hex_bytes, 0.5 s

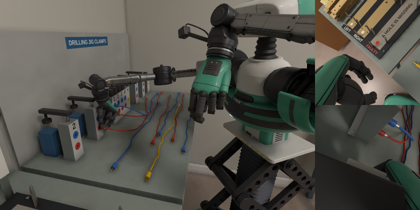R -260 394 773, -21 93 -31, 40 37 84, 5, tips 11 40 123, 29 59 126, 4 62 127, -10 43 56, -22 42 51. L 111 183 432, 8 96 26, 50 -26 82, 24, tips 15 -27 124, 24 -67 125, 7 -67 125, -10 -41 66, -21 -39 60. Base. Camera 1310, 0 35 94, 100 0 0

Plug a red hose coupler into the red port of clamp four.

7E08357DD80F7F66F2FFF8008008008008008008008008008008008008008008008307E080D7F67F57FCBE7800800800800800800800800800800800800800800800802801803
